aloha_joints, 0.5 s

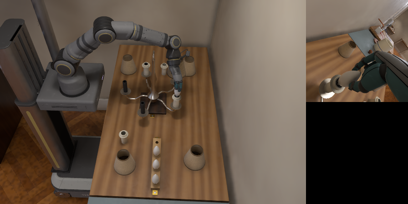R joints 3 41 18 78 127 -72 -68, 571 -25 232, 2 0 -100, 18 -98 1, 11, tips 6 24 105, 18 56 105, 5 38 58. Torso joints 591. Base. Camera 481 -927 1165, -2 65 -76, 100 4 1
[0.053, 0.712, 0.316, 1.361, 2.224, -1.260, -1.179, 0.13, 0.006, 0.024, 0.105, 0.018, 0.056, 0.105, 0.005, 0.038, 0.058, 0.591, 0.000, 0.000, 0.000]

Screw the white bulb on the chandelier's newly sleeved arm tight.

[0.053, 0.713, 0.316, 1.359, 2.225, -1.261, -1.179, 0.23, 0.014, 0.018, 0.105, 0.012, 0.061, 0.105, 0.005, 0.038, 0.057, 0.591, 0.000, 0.000, 0.000]
